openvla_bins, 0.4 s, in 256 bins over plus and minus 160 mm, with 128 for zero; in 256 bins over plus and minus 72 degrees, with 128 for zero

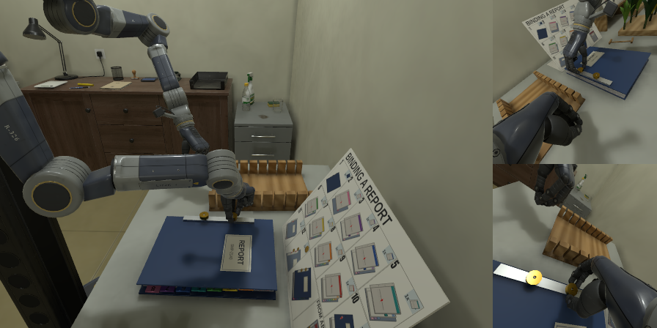R -38 141 789, -2 88 47, 29 -45 85, 18, tips 15 29 124, 23 63 125, 6 62 124, -10 40 61, -21 39 55. L -184 19 931, -21 94 27, -87 -30 40, 0, tips 15 -42 124, 22 -51 126, 4 -49 125, -12 -51 122, -28 -53 109. Base. Camera 561, 1 -88 -48

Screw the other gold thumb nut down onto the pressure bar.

128 127 128 127 193 163 7 129 133 126 128 126 128 128 125 128 128 129 126 127 129 126 128 128 128 128 128 128 1 128 128 128 128 128 128 128 128 128 128 128 128 128 128 128 128 128 128
